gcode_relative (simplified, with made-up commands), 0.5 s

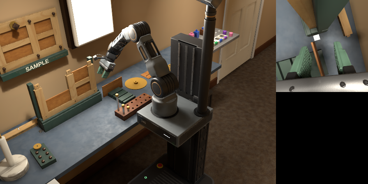R 89 -513 988, 51 -18 -84, -11 -98 14, 45. Base. Camera 1062 884 1964, -56 -61 -56, -71 70 -5

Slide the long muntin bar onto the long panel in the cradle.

G91 G1 X14.5 Y-78.5 Z-70.6 A4.4 B-1.4 C10.2 S44.8
